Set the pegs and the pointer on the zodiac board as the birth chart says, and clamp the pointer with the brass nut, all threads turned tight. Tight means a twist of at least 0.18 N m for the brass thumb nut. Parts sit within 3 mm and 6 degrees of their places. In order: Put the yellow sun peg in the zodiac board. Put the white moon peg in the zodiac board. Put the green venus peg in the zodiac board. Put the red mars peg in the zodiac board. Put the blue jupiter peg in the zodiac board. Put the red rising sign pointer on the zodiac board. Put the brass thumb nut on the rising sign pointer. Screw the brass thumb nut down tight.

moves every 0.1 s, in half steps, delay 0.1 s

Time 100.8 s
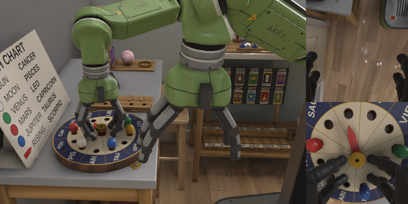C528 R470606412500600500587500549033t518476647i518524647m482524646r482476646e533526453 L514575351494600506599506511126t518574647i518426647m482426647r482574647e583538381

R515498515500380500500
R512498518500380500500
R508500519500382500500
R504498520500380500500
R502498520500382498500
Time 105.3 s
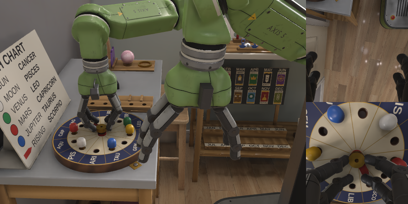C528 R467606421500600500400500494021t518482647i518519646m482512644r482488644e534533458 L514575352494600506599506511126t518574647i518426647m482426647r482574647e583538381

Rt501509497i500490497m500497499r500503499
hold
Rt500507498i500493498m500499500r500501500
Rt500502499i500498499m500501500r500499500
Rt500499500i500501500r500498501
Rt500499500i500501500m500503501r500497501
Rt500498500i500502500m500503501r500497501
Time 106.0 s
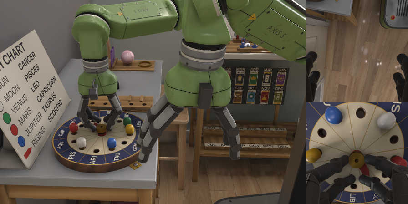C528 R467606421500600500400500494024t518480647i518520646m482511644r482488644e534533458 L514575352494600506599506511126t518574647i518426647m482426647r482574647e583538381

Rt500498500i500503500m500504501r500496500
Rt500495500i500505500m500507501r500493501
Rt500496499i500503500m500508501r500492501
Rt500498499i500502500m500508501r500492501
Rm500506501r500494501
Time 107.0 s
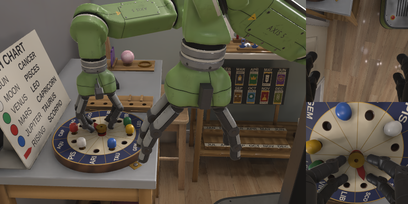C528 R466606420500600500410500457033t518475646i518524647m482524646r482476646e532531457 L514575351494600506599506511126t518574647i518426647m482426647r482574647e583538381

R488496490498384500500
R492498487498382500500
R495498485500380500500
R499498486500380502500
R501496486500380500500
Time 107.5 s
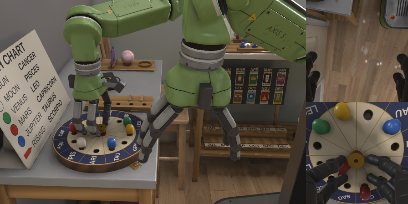C528 R463606416500600500494500400033t518475646i518524647m482524646r482476646e528523453 L514575351494600506599506511126t518574647i518426647m482426647r482574647e583538381

R508498486500382500500
R510496486498382500500
R516500489500382500500
R517496491500380500500
R519496494500380500500
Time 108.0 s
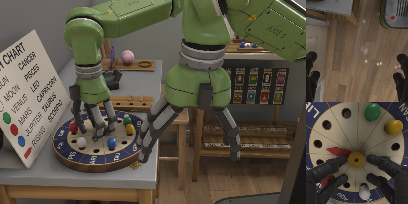C528 R465606412500600500585500447033t518475646i518524647m482524646r482476646e528520451 L514575351494600506599506511126t518574647i518426647m482426647r482574647e583538381

R520498498500380500500
R520498500500382500500
R521498504500382500500
R520498508500380500500e521522512
R519498513500380500500
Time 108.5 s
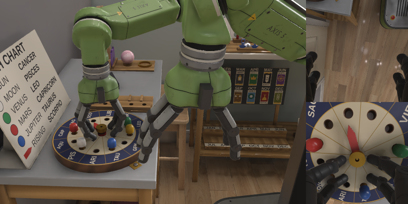C528 R469606412500600501592500539033t518475646i518524647m482524646r482476646e532524452 L514575351494600506599506511126t518574647i518426647m482426647r482574647e583538381

R515498515500380500500
R512500518500382500500
R508500521500382498500
R506500521500380498500
R502498520500382500500
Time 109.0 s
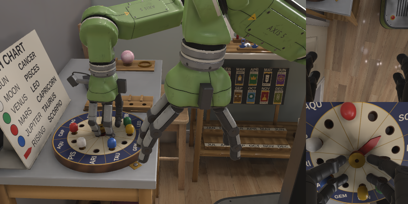C528 R472606416500600500498500600033t518475646i518524647m482524646r482476646e536528456 L514575351494600506599506511126t518574647i518426647m482426647r482574647e583538381

R497498519500390500500
R495498515500402500500
R494498511500424500500
R498498509500446500500t500502500i500497500m500498500r500502500
R499498504500472500500t500504500i500495500m500496500r500504500
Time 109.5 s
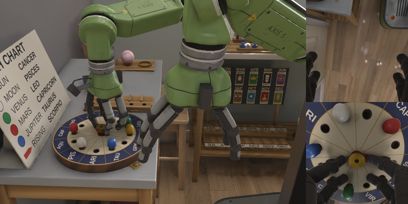C528 R471606420500600500428500569032t518476646i518524647m482524646r482476646e536526457 L514575351494600506599506511126t518574647i518426647m482426647r482574647e583538381

R500498502500490500500t500504500
R502498502t500504500i500495500m500496500r500504500
Rt500504500m500496500r500504500
Rt500508497i500487495m500488496r500512496
Rt500519491i500471485m500473487r500527487
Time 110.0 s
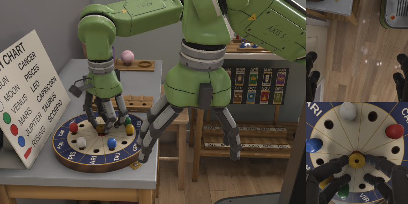C528 R470606420500600500425500566022t518481646i518519647m482516646r482484646e536526457 L514575351494600506599506511126t518574647i518426647m482426647r482574647e583538381

Rt500526487i500462478m500467481r500533481
R502498502498506500500t500522490i500467483m500480489r500520489
R506496499498528500500t501521491i500469485m500484493r500516493
R509496496500556500500t501519492i500472487m500487494r500513494
R510496490500588500500t500517493i500474489m500489495r500511495
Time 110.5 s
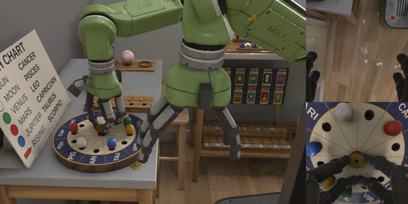C528 R471606419500600500440500580019t519483646i518518646m482505641r482495642e536527457 L514575351494600506599506511126t518574647i518426647m482426647r482574647e583538381

R508496486500608502500t500515494i500476490m500491496r500509496
R505498485500616502500t500513496i500479492m500494498r500506498
R503498483500620500500t500512496i500481493m500495498r500505498
R499496484498620500500t500511497i500482494m500497499r500503499
R495498485498620500500t500509497i500485495m500499500r500501500
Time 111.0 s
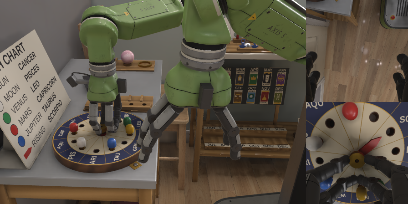C528 R472606415500600500537500593020t518482646i518518646m482506642r482494642e536528455 L514575351494600506599506511126t518574647i518426647m482426647r482574647e583538381

R492498487500618500500t500507498i500488496m500502501r500498501
R490498490500618500500t500505498i500491497m500505501r500496501
R486498492500620500500t500503499i500493498m500506502r500494502
R485498497500620500500t500503499i500494498m500506502r500494502
R484498501500620500500
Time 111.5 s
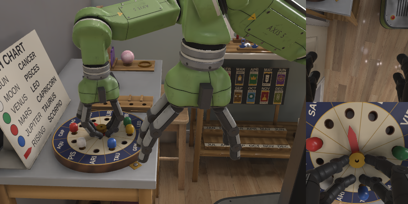C528 R468606412500600500599500511021t518481647i518519647m482512645r482488645e531525452 L514575352494600506599506511126t518574647i518426647m482426647r482574647e583538381

R484498503500618502500t500505498i500491497m500500499r500499500
R485498507500620502500t500506498i500489497m500497499r500503499
R488498510498620502500t500507497i501488496m500495498r500505498
R488496514498620500500t500509497i501486495m500493498r500507497
R491496518500620500500i501487495m500495498r500505498
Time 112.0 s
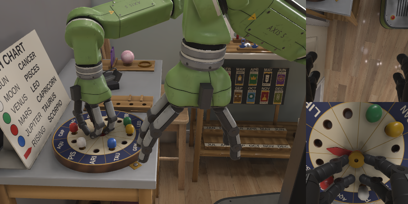C528 R464606414500600500557500418021t518481647i518517646m482509643r482491643e528521452 L514575352494600506599506511126t518574647i518426647m482426647r482574647e583538381

R495498519500618500500
R500496520500620502500t500509497i501488496m500500501r500500501
R504496522500620502500t500508497i501490497m500501501r500499501
R508498521500620500500i501491497m500502501
R512498518498618500500t500507498i501492498m500502501r500498501
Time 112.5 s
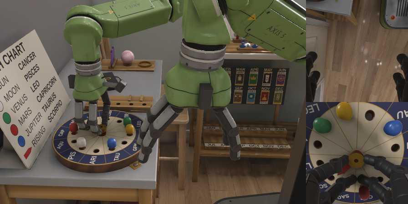C528 R464606418500600500455500411021t518481647i518517647m482508643r482492643e529526455 L514575351494600506599506511126t518574647i518426647m482426647r482574647e583538381

R513498516500618500500t500506498i501493498m500503501r500496501
R516498511500610500500i501493498m500503501
R516498509500600500500t500505499i501494498m500503501r500497501
R513498506500578500500t500506498i501493498m500502500
R511498504500552500500t500507498i501491497m500500499r500501500
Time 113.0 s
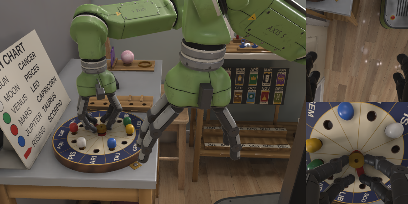C528 R467606421500600500402500482021t518481647i518518647m482512645r482488645e534533458 L514575351494600506599506511126t518574647i518426647m482426647r482574647e583538381

R507498503500528500500i501492497
Rt500506498i501492497
Ri501491497
hold
Rt500504499i501493498
Rt500502499i500498499
Rt500499500i500501500r500499500
Rt500499500i500501500m500502500r500498500
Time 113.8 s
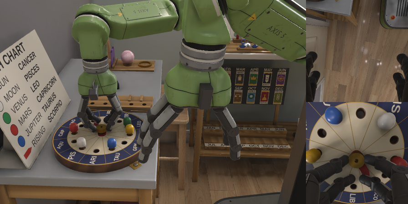C528 R467606421500600500400500494024t518480647i518519647m482511644r482489644e534534458 L514575351494600506599506511126t518574647i518426647m482426647r482574647e583538381

Rt500498500i500502500m500503500r500497500
Rt500498500i500503500m500504500r500497500
Rt500495500i500505500m500507501r500492501
Rt500497500m500508502r500491502
Rm500508503r500492502
Rm500506502r500495501
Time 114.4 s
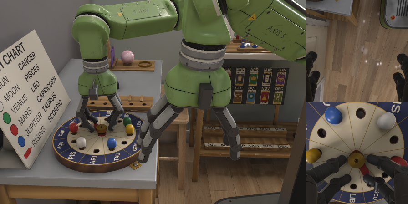C528 R467606421500600500400500494033t518476647i518524647m482520645r482479646e534534458 L514575351494600506599506511126t518574647i518426647m482426647r482574647e583538381

R502498502500496500500
R498498502500472500500r500498500
R494498499500442500500m500501500
R489498498500412500500m500501500
R489498494498394500500
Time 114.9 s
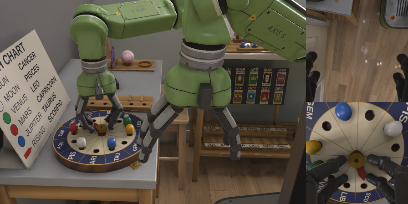C528 R466606420500600501410501457033t518476647i518525647m482524646r482476646e532531457 L514575351494600506599506511126t518574647i518426647m482426647r482574647e583538381

R488498490498384500500
R492498489500380500500
R495496487500380502500
R497498484500380502500
R503498483500382500500
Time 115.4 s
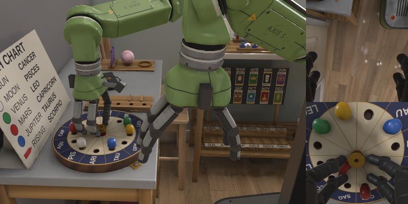C528 R463607416500600500494500400033t518476647i518525647m482524646r482476646e528523454 L514575351494600506599506511126t518574647i518426647m482426647r482574647e583538381

R507496484500382500500
R512498488500382500500
R514498489500380500500
R517498491500380500500
R517496495500382500500
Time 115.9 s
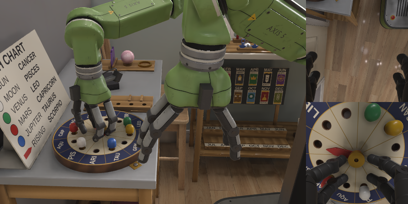C528 R465606412500600500585500447033t518476647i518525647m482524646r482476646e529521451 L514575351494600506599506511126t518574647i518426647m482426647r482574647e583538381

R520498498500382500500
R523498502500382500500
R522498506500380500500
R520498508500380500500
R516498511500380500500
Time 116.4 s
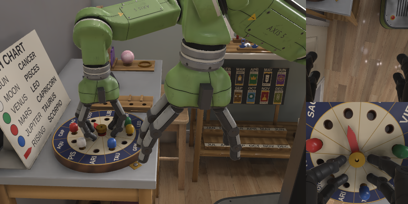C528 R470606412500600500587500550033t518476647i518525647m482524646r482476646e534527453 L514575351494600506599506511126t518574647i518426647m482426647r482574647e583538381

R515500515500382500500
R512498518500382500500
R510498519500382500500
R504498520500380500500
R502500520500382500500
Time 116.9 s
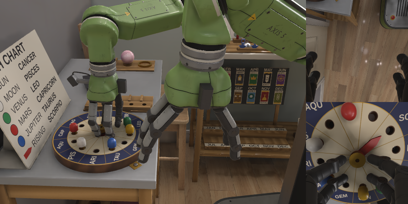C528 R472606416499600500509500600033t518476647i518525647m482524646r482476646e537529456 L514575351494600506599506511126t518574647i518426647m482426647r482574647e583538381

R497498519500388500500
R497500517502402500500
R494498513500424500500
R496498509500446500500t500504500i500496500m500498500r500503500
R499498504500472500500t500506500i500494500m500495500r500505500
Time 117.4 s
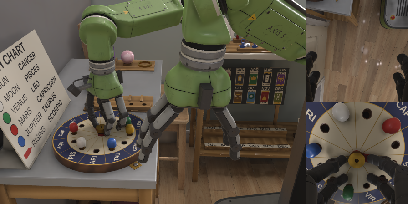C528 R471607420500600500428500569032t518476647i518524647m482524646r482476646e536527458 L514575351494600506599506511126t518574647i518426647m482426647r482574647e583538381

R502498502t500506500
Rt500506500i500494500m500495500r500505500
R502498502500500500500t500501499i500494499m500495500r500505500
Ri500499499m500495500r500505500
Rm500495500r500505500
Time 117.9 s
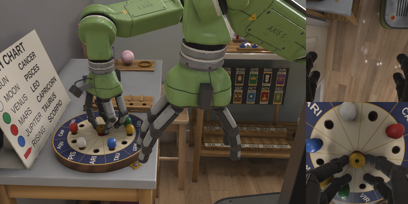C528 R470606420500600500425500566023t518481647i518519647m482517646r482484647e536527458 L514575351494600506599506511126t518574647i518426647m482426647r482574647e583538381

Rm500495500r500505500
Rt501500500m500495500r500505500
Rm500495500r500505500
Rm500495500r500505500
Rm500495500r500505500
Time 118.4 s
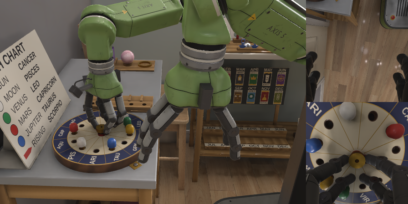C528 R471607420500600500425500566024t519480647i518520647m482510647r482491647e536527458 L514575351494600506599506511126t518574647i518426647m482426647r482574647e583538381

Rm500495500r500505500
Rt500507498i500490497m500492496r500508496
Rt500520492i500472487m500474484r500526484
Rt499531483i500457474m500461469r500539469
R502498502500504500500t499533480i500454469m500459465r500541465
R504496499500526500500t500533481m500459466r500541466
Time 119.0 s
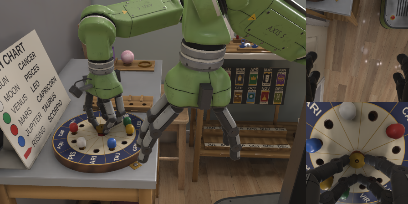C528 R470607420500600500425500566019t518483646i518518646m482505645r482496645e536527457 L514575351494600506599506511126t518574647i518426647m482426647r482574647e583538381

R507496497500554500500
R509496492498582502500
R508496488498600502500
R506496487500610500500
R503496485500612500500
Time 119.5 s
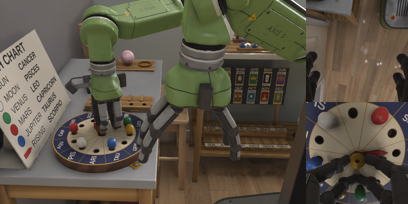C528 R472607417500600500480500598018t519484645i518518646m482505645r482496645e537529456 L514575351494600506599506511126t518574647i518426647m482426647r482574647e583538381

R499496486500612500500
R497496486498612500500
R493496487498612502500
R492496489500612502500
R488496492500612500500
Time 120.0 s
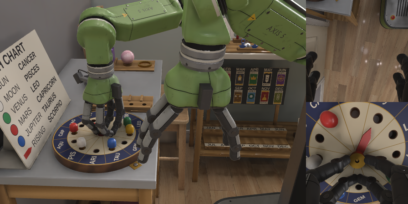C528 R470607413500600500572500569018t519484645i518518646m482505645r482496645e534528454 L514575352494600506599506511126t518574647i518426647m482426647r482574647e583538381

R487496494500612500500
R487496498500612500500
R486496501500612502500e478470492
R487496505500612502500e478468494
R487494508500612502500
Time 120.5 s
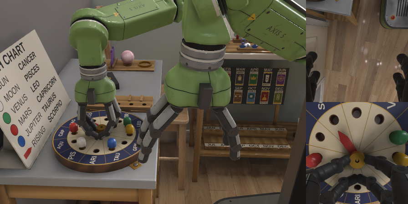C528 R466607412500600501597500476018t519484645i518518646m482505645r482496645e529522451 L514575352494600506599506511126t518574647i518426647m482426647r482574647e583538381

R490494510498612500500
R490494512498610500500
R494494513500604500500
R496494513500594500500
R498494511500572502500
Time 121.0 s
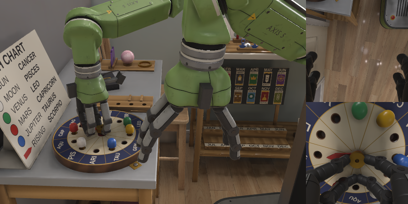C528 R463607415500600500535500406018t519483646i518517646m482505645r482496645e527521452 L514575352494600506599506511126t518574647i518426647m482426647r482574647e583538381

R500494508500550502500
R501494504500528500500
hold
hold
R500494502498520502500
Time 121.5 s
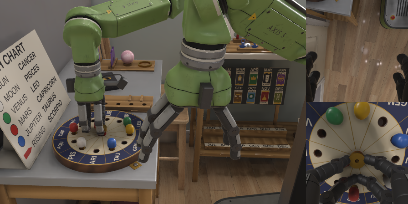C528 R463607416501600500505500400018t518483646i518517646m482505645r482496645e527522453 L514575352494600506599506511126t518574647i518426647m482426647r482574647e583538381

R501494506498538502500
R501494506500540500500
R501494506500532500500
R501494504500520500500
hold
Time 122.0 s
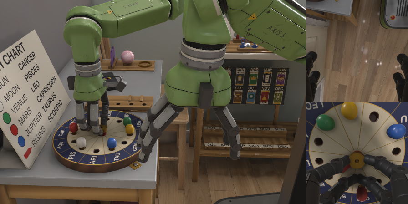C528 R463607417500600500479500402019t518483646i518518646m482505645r482496645e528524454 L514575352494600506599506511126t518574647i518426647m482426647r482574647e583538381

hold
Rt501526487i499463479m500467477r500533477
Rt500509497i500486495m500487494r500513494
Rt500499500i500500501m500500501r500500501
Rt500499500i500501500m500501500r500499500
R500496502t500499499i500502499m500501499r500499499
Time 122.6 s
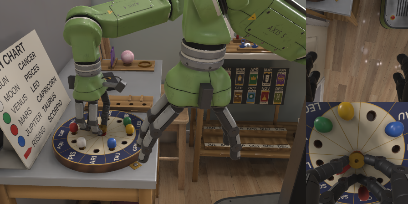C528 R463607417500600500477500403022t517480647i518518647m482506646r482494646e528524454 L514575351494600506599506511126t518574647i518426647m482426647r482574647e583538381

Rt500500499i500502499m500501499r500499499
Rt500496500i500506500m500507500r500493500
Rt501493500i500507501m500515501r500485501
Rt501493500i500504501m500515501r500485501
Rt501497500i500501500
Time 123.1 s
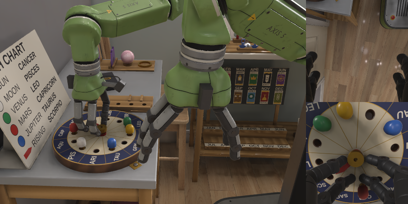C528 R463606417500600500477500403032t518475646i518524646m482513646r482487646e528523454 L514575351494600506599506511126t518574647i518426647m482426647r482574647e583538381

R505496503t500502500r500494500
R505482503t500504500m500502500
R503462504
R503436506500500502500m500501500
R507420513501500506500t500497500i500504500m500504500r500496500
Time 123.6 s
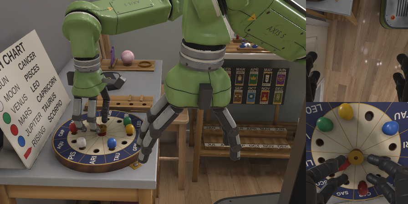C528 R463601417500600500477500403033t518476646i518525646m482524646r482476646e530526455 L514575351494600506599506511126t518574647i518426647m482426647r482574647e583538381

R512418532501500514500t500491500i500509500m500510500r500491500
R521430557502500524500t500486500i500514500m500515500r500486500
R528452586505500538500t500483500i500517500m500517500r500483500
R534472606505500546500t500487500i500513500m500513500r500487500
R537486609505500548500r500492500
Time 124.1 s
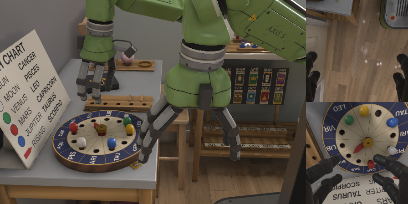C528 R467584431478597502478496403065t518459646i518540647m482540647r482460647e550544468 L514575351494600506599505511126t518574647i518426647m482426647r482574647e583538381

R533490602507500546500
R525494579507500535500
R516496552504502524500
R507498525503502514500
R502500510
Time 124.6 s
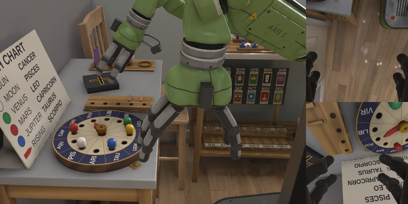C528 R472582450450586504479493402074t518455646i518545646m482545647r482455647e568555479 L514575352494600506599506511126t518574647i518426647m482426647r482574647e583538381

hold
hold
hold
hold
R502498502
